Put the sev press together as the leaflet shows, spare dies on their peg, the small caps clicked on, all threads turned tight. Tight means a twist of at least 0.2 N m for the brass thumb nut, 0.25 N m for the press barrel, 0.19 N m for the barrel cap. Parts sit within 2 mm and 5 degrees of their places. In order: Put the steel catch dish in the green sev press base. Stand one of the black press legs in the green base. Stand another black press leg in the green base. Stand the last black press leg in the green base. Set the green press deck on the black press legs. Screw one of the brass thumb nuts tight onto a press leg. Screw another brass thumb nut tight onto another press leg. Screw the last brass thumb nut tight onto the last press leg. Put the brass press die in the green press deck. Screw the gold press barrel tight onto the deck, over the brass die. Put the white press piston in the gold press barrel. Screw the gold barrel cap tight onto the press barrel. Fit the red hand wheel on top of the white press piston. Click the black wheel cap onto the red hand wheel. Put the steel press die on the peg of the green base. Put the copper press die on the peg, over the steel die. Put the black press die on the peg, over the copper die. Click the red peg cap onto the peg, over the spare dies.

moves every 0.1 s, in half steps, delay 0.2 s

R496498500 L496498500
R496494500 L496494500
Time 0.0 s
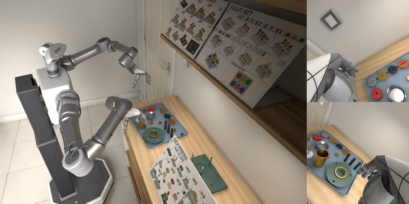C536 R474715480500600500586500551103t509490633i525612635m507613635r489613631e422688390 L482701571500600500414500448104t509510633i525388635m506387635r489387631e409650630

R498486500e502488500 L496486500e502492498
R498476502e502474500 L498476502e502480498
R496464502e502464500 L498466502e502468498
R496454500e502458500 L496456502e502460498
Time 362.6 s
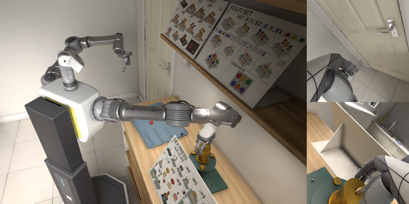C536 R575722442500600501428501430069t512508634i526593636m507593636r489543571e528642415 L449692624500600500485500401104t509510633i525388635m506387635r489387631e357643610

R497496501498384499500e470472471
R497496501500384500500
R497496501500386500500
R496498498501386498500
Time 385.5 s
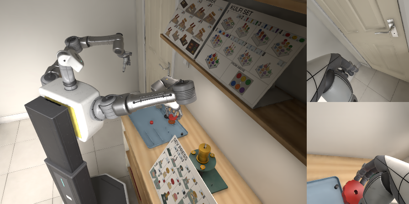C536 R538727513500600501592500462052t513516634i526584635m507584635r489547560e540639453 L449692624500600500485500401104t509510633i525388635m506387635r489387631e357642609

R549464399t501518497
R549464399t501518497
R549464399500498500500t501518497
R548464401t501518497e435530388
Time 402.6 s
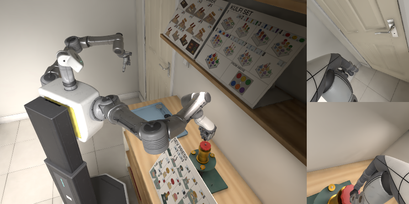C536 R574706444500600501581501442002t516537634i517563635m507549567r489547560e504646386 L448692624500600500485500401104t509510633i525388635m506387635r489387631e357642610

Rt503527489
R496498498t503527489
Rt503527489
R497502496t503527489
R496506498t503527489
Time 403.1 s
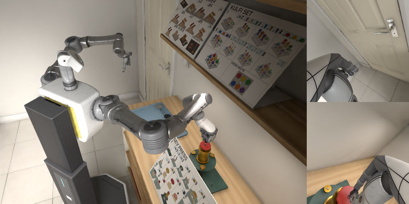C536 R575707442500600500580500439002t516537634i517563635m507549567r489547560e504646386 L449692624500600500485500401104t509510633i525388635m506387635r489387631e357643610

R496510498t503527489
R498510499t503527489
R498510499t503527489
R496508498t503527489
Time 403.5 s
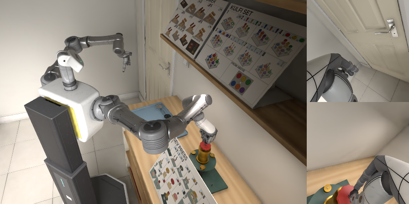C536 R575708442500600500580500440002t516537634i517563635m507549567r489547560e504645386 L449692624500600500485500401104t509510633i525388635m506387635r489387631e357643609

R496504500t503527489
Rt503527489
Rt503527489
Rt503527489
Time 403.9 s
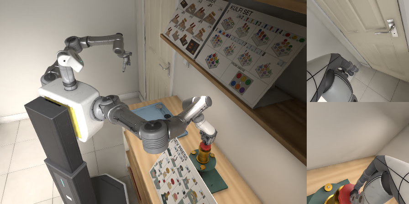C536 R575711442500600500580500439002t516537634i517563635m507549567r489547560e504645386 L449692624500600500485500401104t509510633i525388635m506387635r489387631e357643610

Rt503527489
Rt503527489
Rt503527489
Rt503527489
Rt503527489
Rt503527489
Rt503527489
Rt503527489
R496500498t503527489
R496502498t503527489
R496506498t503527489
R496506500t503527489
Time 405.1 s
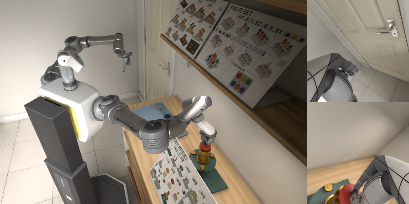C536 R575711442500600500580500439002t516537634i517563635m507549567r489547560e504645386 L449692624500600500485500401104t509510633i525388635m506387635r489387631e357643610

R496506500t503527489
R496510498t503527489
R498510499t502527489
Rt502527489
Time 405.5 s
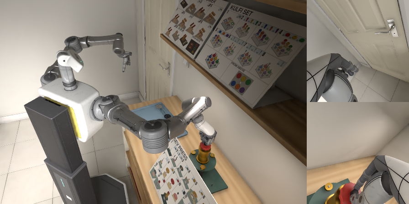C536 R575712442500600500580500439002t516537634i517563635m507549567r489547560e504645387 L448692624500600500485500401104t509510633i525388635m506387635r489387631e357642609

Rt502527489
Rt502527489
Rt502527489
R496502498t502527489
R496492498t502527489
R496488498t502527489
Rt502527489
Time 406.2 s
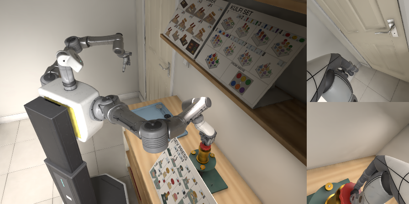C536 R575712442500600500580500439002t516537634i517563635m507549567r489547560e504645387 L448692624500600500485500401104t509510633i525388635m506387635r489387631e358643609

Rt502527489
Rt502527489
Rt502527489
Rt502527489
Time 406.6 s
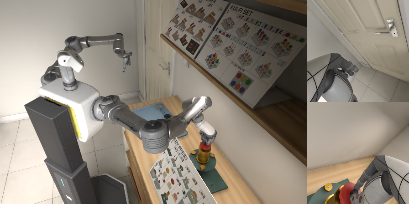C536 R575711442500600500580500440002t516537634i517563635m507549567r489547560e504645386 L449692624500600500485500401104t509510633i525388635m506387635r489387631e357642610

R498498499t502527489
R498502499t502527489e507506504
R496504500t502527489
Rt502527489
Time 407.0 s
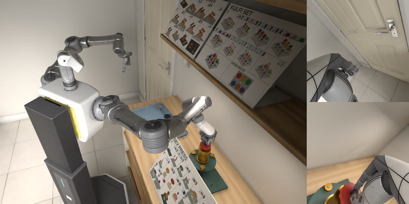C536 R575711442500600500580500439002t516537634i517563635m507549567r489547560e504645386 L449692624500600500485500401104t509510633i525388635m506387635r489387631e357643610

R496498498t502527489
Rt502527489
Rt502527489
Rt502522492i504478491
Rt500509497i501491497
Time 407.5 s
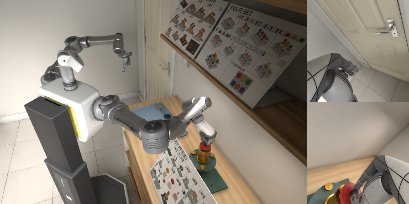C536 R575712442500600500580500439002t516537634i517563635m507549567r489547560e504646386 L448692624500600500485500401104t509510633i525388635m506387635r489387631e357642610

Rt500499500i499500500
Ri498501500
Ri499501500
Rt500500499
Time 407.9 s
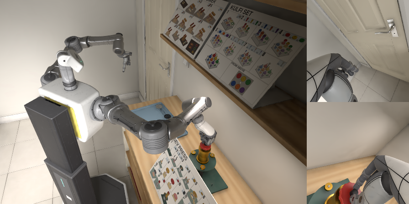C536 R575712442500600500580500439004t516536634i518563636m507549567r489547560e504646386 L448692624500600500485500401104t509510633i525388635m506387635r489387631e357643610

Rt500498499i499502499
Rt499494500i499506499m500500502r500499503
Ri499508499m500497505r500499505
Ri499505501m500500506r500499506
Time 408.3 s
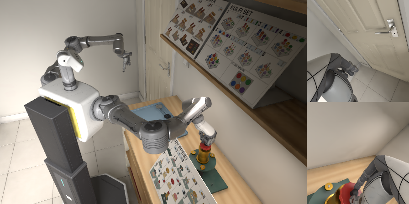C536 R575712442500600500580500439007t516534633i517566635m507549567r489547560e504646386 L449692624500600500485500401104t509510633i525388635m506387635r489387631e357643609

Ri500501501m500497506r500499506
R498494499m500500507r500499505
R498490499r500498504
R496482500t500501500m500501504
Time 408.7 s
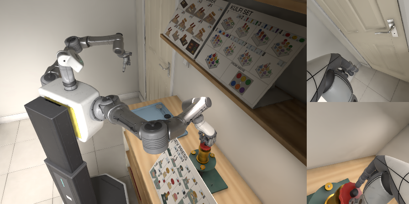C536 R575712442500600500580500439014t515529634i516572636m507546574r489545568e504646386 L449692624500600500485500401104t509510633i525388635m506387635r489387631e357642610

R496478500
R496482498
hold
Rm499501501
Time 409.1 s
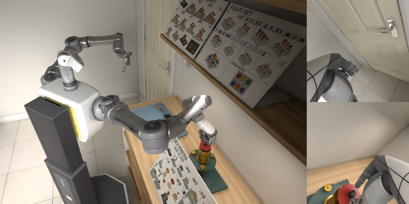C536 R575709442500600500580500440013t515530634i517572636m507546579r489543571e504645386 L448692624500600500485500401104t509510633i525388635m506387635r489387631e357642610

R497498501
hold
hold
R492480511t499497500i499503499
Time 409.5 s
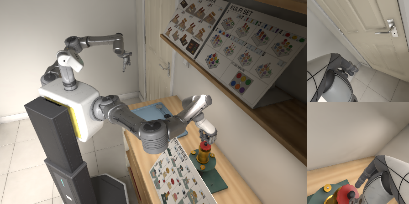C536 R575708442500600500580500439013t515530634i517572636m506547580r489543571e504645386 L449692624500600500485500401104t509510633i525388635m506387635r489387631e357643610

R484466530500498500500t499493500i500506500
R472476560500496500500t499491500i500509500e533498527
R463498587500494500500t498489500i500511500e550496543
R460520601500492500500t498489500i499511500e560492557
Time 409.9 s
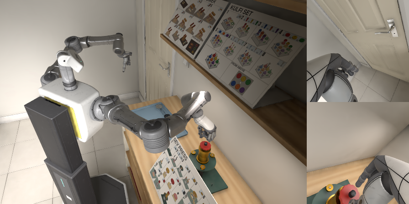C536 R573704446500600500580500440020t514525634i517576635m506547580r489543571e505645387 L448692624500600500485500401104t509510633i525388635m506387635r489387631e357642610

R460532601499492502500e563486565
R458536600499492502500i500504500e565488573
R457536597502492501500
R457536597502492501500
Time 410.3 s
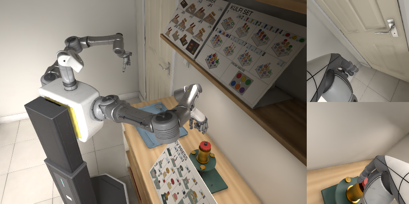C536 R565709466500600500583500444037t513514634i516588636m506547580r489543571e515643397 L449692624500600500485500401104t509510633i525388635m506387635r489387631e357643610

R456536599502494501500
R458536600500494500500
R458536600500492500500
R459534598500492500500
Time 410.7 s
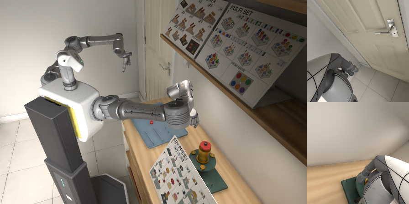C536 R557717487500600500586500448039t512513634i516588635m506547580r489543571e528641415 L448692624500600500485500401104t509510633i525388635m506387635r489387631e357642609

R457534597502492501500
R457536597502492501500e531506621
R459536598502492501500
R459534598500492500500
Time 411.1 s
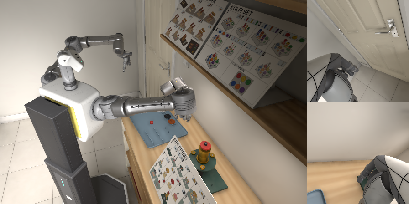C536 R549725507500600500588500453039t512513634i516588635m506547580r489543571e538642438 L449692624500600500485500401104t509510633i525388635m506387635r489387631e357642609

R459536598500492500500
R459536598502492501500
R459536598502492501500
R457536597502492501500
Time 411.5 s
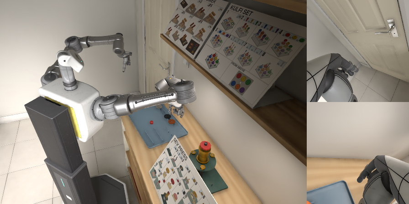C536 R541733528500600499591500458039t512513634i516588635m506547580r489543571e541645463 L449692624500600500485500401104t509510633i525388635m506387635r489387631e357642609

R456536599503494499500
R456536599503494499500
R459536598500492500500e469530606
R459536598500492500500
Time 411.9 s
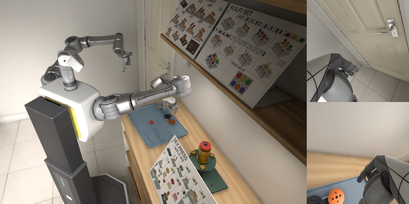C536 R533741549499600499593500462039t512513634i516588635m506547580r489543571e540651485 L449692624500600500485500401104t509510633i525388635m506387635r489387631e357642609

R459534598503492499500
R460534596503492499500
R462534597503492499500
R462534597503492499500
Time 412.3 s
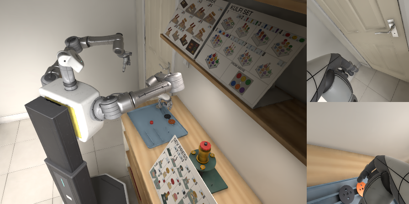C536 R525749569499600499594501467039t512513634i516588635m506547580r489543571e532658506 L448692624500600500485500401104t509510633i525388635m506387635r489387631e357643609

R462534593503492499500
R468528576503494499500
R477520556503496499500
R489508528
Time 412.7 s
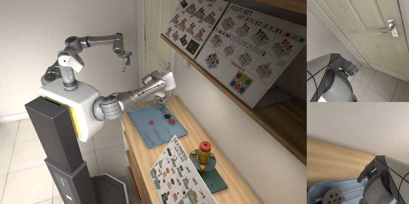C536 R517757589499600498596501472039t512513634i516588635m506547580r489543571e522666523 L448692624500600500485500401104t509510633i525388635m506387635r489387631e357643609

R498500508503498499500
hold
hold
hold
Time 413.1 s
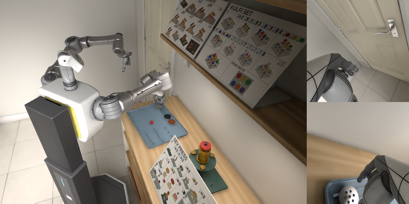C536 R514759595499600499596501473039t512513634i516588635m506547580r489543571e516669529 L448692624500600500485500401104t509510633i525388635m506387635r489387631e357642609

hold
hold
R502498496
hold
hold
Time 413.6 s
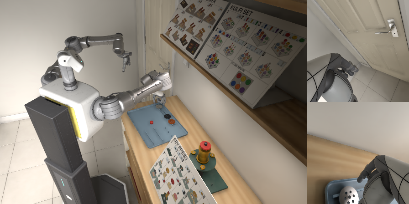C536 R515759595499600500596501473039t512513634i516588635m506547580r489543571e517669529 L448692624500600500485500401104t509510633i525388635m506387635r489387631e357643609

hold
R496518498
R496536498501500498500
R496542498
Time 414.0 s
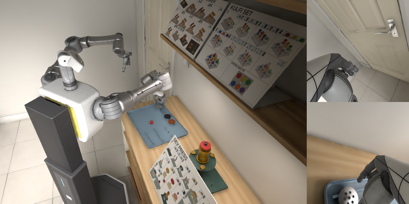C536 R515759595499600500596501473039t512513634i516588635m506547580r489543571e517669529 L448692624500600500485500401104t509510633i525388635m506387635r489387631e357643609

R498532499
R498518499
R499504497
hold
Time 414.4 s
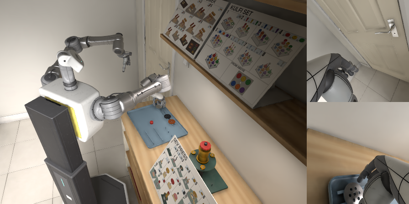C536 R515767595500600500596500473039t512513634i516588635m506547580r489543571e515674530 L448692624500600500485500401104t509510633i525388635m506387635r489387631e357643609

hold
hold
R499502497
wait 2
Rt501504500i500497500
Rt501505500i500495500
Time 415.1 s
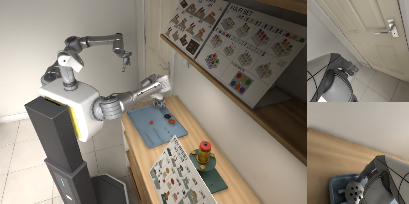C536 R515767595500600500596500474037t513515634i516588635m506547580r489543571e515675530 L448692624500600500485500401104t509510633i525388635m506387635r489387631e357643609

hold
Ri500495500
Ri500495500
hold
Rt500502500i500495500
Rt500503500i500495500
hold
Rt500504500i500495500
Rt500501500i500498500
R499504497t500505499i501493499m500500499r500500499
Rt500509499i501489499m501500496r500500497
Rt500511498i501487498
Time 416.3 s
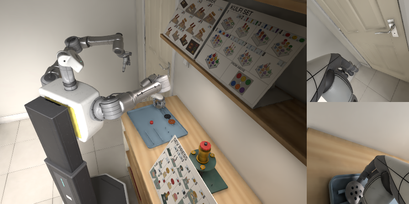C536 R515767595500600500596500473032t513518634i516585636m506547580r489543571e515674530 L448692624500600500485500401104t509510633i525388635m506387635r489387631e357643609

R499488497t500511499m500500497r500500497
R499462497t500511498i501487498m500500497r500500497
R506436480t500511499m500500497r500500497
R515422451t500512499m500500497r500500497
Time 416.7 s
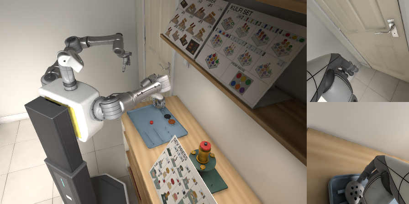C536 R515766595500600500596500473030t513519634i516583635m507547576r489543567e515674530 L448692624500600500485500401104t509510633i525388635m506387635r489387631e357643609

R529428420t500512499m500500497r500501497
R536440403t501512498i502489499m500500497r500501497
R540454395497506501500t500512498m500500497
R541458393497514501500t500512498m500500497r500501498
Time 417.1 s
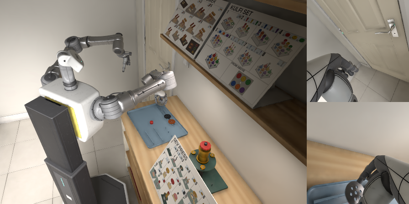C536 R519752584500600501596500474030t513518634i516582635m507548572r489544563e523663522 L448692624500600500485500401104t509510633i525388635m506387635r489387631e357642609

R541462393497520501500t500511498m500501497
R539460394498524499500t500511498r500501499
R537460393498528499500t500511498r500502499
R539460394497532501500t500511498
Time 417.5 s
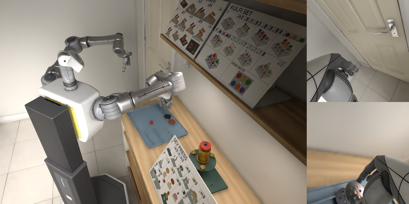C536 R527744563500600501593500464030t513519634i517583636m507548568r489545561e534655504 L448692624500600500485500401104t509510633i525388635m506387635r489387631e357643609

R540460392497534501500t500511498
R540460392497534501500t500511498
R539460394497536501500t500511499i500488498
R539460394497540501500t500511499
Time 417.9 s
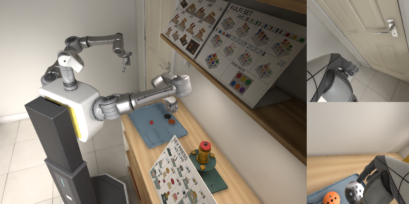C536 R536736541500600501583500445030t513519634i517583636m507548568r489547560e540650485 L448692624500600500485500401104t509510633i525388635m506387635r489387631e357643609

R539460394498540499500t501511499e503478409
R540460392498542499500t501512498e499480409
R540460392500544500500e493486410
R540462392497544501500e489490410
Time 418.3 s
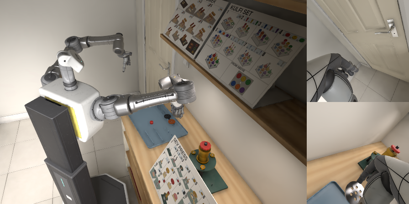C536 R544728519500600501566500425031t513518634i516582635m507548568r489547560e542646464 L449692624500600500485500401104t509510633i525388635m506387635r489387631e357643609

R539462394497544501500t501512499e485488410
R539460394497544501500t501512499
R539462394498544499500t501512499
R537462393498544499500t501512498
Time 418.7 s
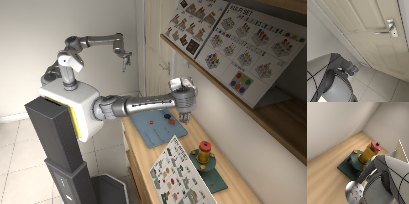C536 R553721498500600501539501408031t513518634i516582635m507548568r489547560e539642444 L449692624500600500485500401104t509510633i525388635m506387635r489387631e357642609

R537464393498544499500t501512498
R539464394500544500500t501512498
R539466394498542499500t501512498
R539466394498540499500t501512498
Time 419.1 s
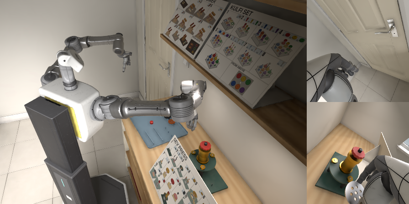C536 R561713476500600500509500400031t513518634i516582635m507548568r489547560e533641425 L448692624500600500485500401104t509510633i525388635m506387635r489387631e357642609

R537468393498540499500t501512498
R538470391498540499500t501512498
R538474391498538499500t500512498
R540478392498536499500t500512498
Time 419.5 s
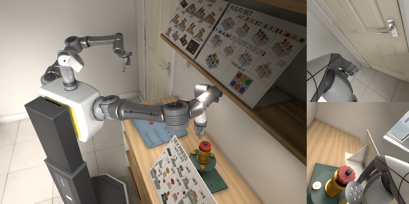C536 R570707454500600501480501402031t513518634i516582635m507548568r489547560e527641412 L449692624500600500485500401104t509510633i525388635m506387635r489387631e357642610

R539488394498532499500t500512499
R539504394498530499500t500512499
R534532402499528497500t500512498
R529564420499526497500t500512498
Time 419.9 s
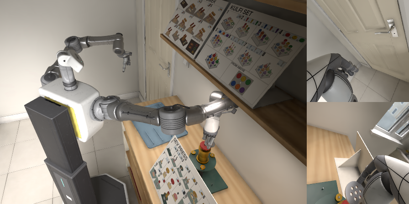C536 R578704432499600501456500410031t513518634i516582635m507548568r489547560e522641406 L449692624500600500485500401104t509510633i525388635m506387635r489387631e357642610

R520590441498524499500t500512498
R515604458498520499500t500512498
R510610473499512497500t500512498
R505614482499506497500t500512498
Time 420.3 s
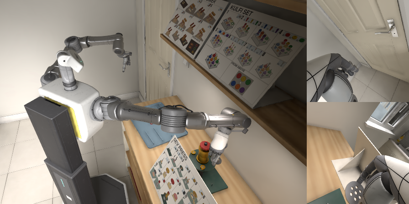C536 R584719416499600500440500420031t513518634i516582635m507549568r489547560e523642407 L448692624500600500485500401104t509510633i525388635m506387635r489387631e357643610

R499614488t500512498
R497612494t500512498
R496600498t500512498
R497580501t500512498
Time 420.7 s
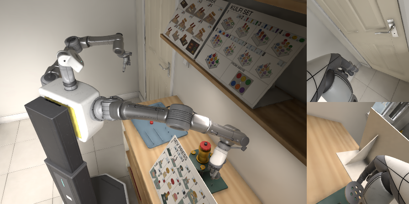C536 R586743413499600500436499423031t513518634i516582635m507549568r489547560e530646416 L449692624500600500485500401104t509510633i525388635m506387635r489387631e357642610

R497552501t500512499
R496522500t500512499
Rt500512498
Rt500512498
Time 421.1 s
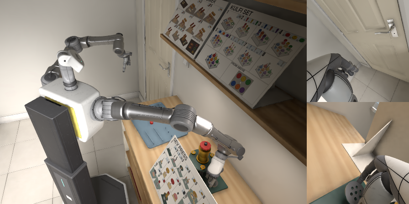C536 R586758413499600500436499423031t513518634i516582635m507549568r489547560e536653423 L449692624500600500485500401104t509510633i525388635m506387635r489387631e357642610

Rt500512498
Rt500512498
Rt500512498
R496496500t500512498
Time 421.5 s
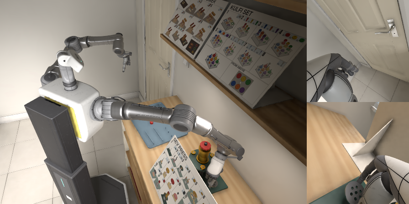C536 R585758413500600500436500423031t513518634i516582635m507549568r489547560e536653423 L448692624500600500485500401104t509510633i525388635m506387635r489387631e357642610

Rt500512498
R496496500t500512498
Rt500512498
Rt500512498
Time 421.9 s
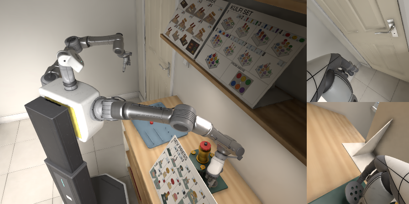C536 R585758413500600500436500423031t513518634i516582635m507549568r489547560e536653423 L449692624500600500485500401104t509510633i525388635m506387635r489387631e357642610

Rt500512498
R499502502t500512499
R498508504t500512499
R498514504t500512498
R497518501t500512498
R498520499t500512498
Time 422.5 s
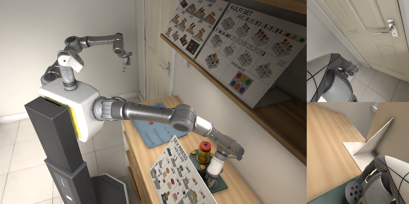C536 R585759413500600500436500423031t513518634i516582635m507549568r489547560e536654424 L448692624500600500485500401104t509510633i525388635m506387635r489387631e357642610

R496518498t500512498
R497512501t500511498
Rt500511498
Rt499511498
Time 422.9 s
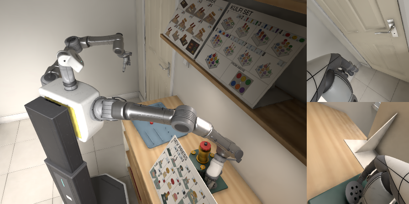C536 R585764413499600500436500423030t513519634i516582635m507549568r489547560e537657425 L449692624500600500485500401104t509510633i525388635m506387635r489387631e357642610

Rt499511499
Rt499508499i501491499
Rt500503500i501497500
Rt500500499i500501500
